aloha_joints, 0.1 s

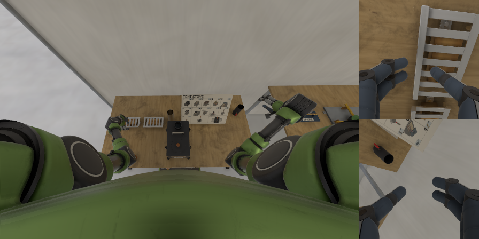R joints 46 8 118 0 -103 -79, 486 -513 443, 74 14 -66, 46 61 65, 40, tips 0 -29 146, 12 28 147, -12 28 146. L joints 37 8 61 37 -40 121, 476 462 87, 3 0 -100, 100 2 3, 34, tips 0 26 146, 12 -25 146, -12 -25 147. Torso joints 738. Base. Head 0 66. Camera 93 0 1070, 41 0 -91, 0 -100 0
[0.647, 0.143, 1.069, 0.652, -0.701, 2.118, 0.27, 0.000, 0.026, 0.146, 0.012, -0.025, 0.146, -0.012, -0.025, 0.147, 0.803, 0.147, 2.059, -0.001, -1.804, -1.383, 0.31, 0.000, -0.029, 0.146, 0.012, 0.028, 0.147, -0.012, 0.028, 0.146, 0.738, 0.000, 0.000, 0.000, 0.001, 1.149]

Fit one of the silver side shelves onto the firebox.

[0.644, 0.188, 0.943, 0.704, -0.645, 2.041, 0.24, 0.000, 0.025, 0.146, 0.012, -0.023, 0.146, -0.012, -0.023, 0.147, 0.803, 0.147, 2.058, -0.001, -1.804, -1.383, 0.31, 0.000, -0.029, 0.146, 0.012, 0.029, 0.147, -0.012, 0.028, 0.146, 0.738, 0.000, 0.000, 0.000, 0.001, 1.149]
